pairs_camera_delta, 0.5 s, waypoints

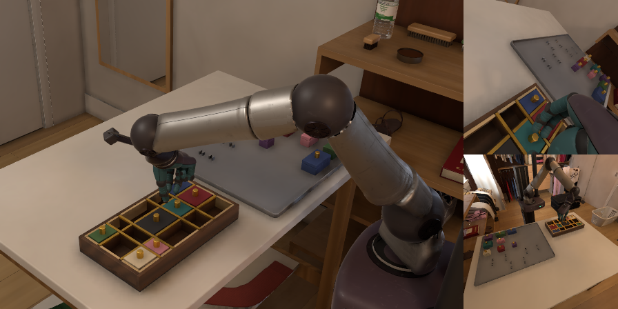R -139 83 1328, -4 86 52, 31 -48 82, 22, tips 15 27 124, 24 64 125, 6 65 125, -10 41 61, -22 40 55. Base. Camera 880, 6 -85 -53

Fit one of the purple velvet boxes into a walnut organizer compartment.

position x=+114 y=-91 z=+153 rotation rx=-0.6 ry=+18.0 rz=+11.4 grip=+3 thumb thumb_x=+0 thumb_y=-1 thumb_z=+0 index index_x=+0 index_y=+3 index_z=+0 middle middle_x=+0 middle_y=+2 middle_z=+0 ring ring_x=+0 ring_y=-1 ring_z=+5 little little_x=+1 little_y=-1 little_z=+4 | base forward=+0 left=+0 turn_left=+0.0
